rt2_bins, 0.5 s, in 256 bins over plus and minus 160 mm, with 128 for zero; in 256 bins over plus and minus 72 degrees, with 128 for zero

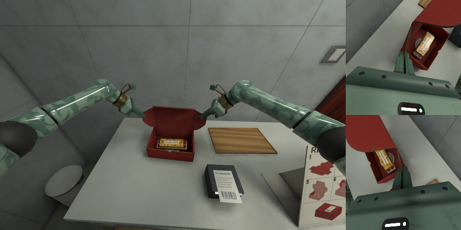R 637 -142 995, 21 59 -78, 93 -38 -3, 2. L 649 173 990, 22 -59 -78, -93 -38 2, 2. Base. Head 1 38. Camera 160 2 1366, 79 2 -61, 2 -100 0

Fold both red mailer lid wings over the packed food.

0 106 144 128 125 128 67 247 97 111 129 131 127 189 247 128 128 128 128 128
